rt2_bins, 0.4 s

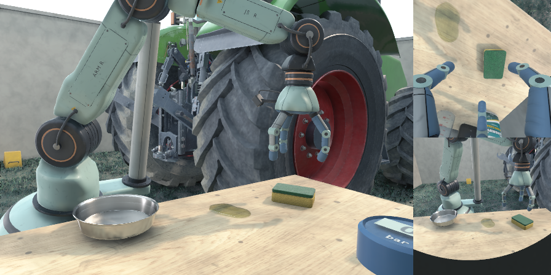R 323 391 128, 0 -1 -100, 3 100 -1, 107, tips 0 -64 147, 53 30 147, -53 30 147. Camera 751 -188 252, -79 60 -14, 60 80 4

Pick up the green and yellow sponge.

0 111 150 100 128 128 127 73 128 131 127 127 127 128 129 127 128
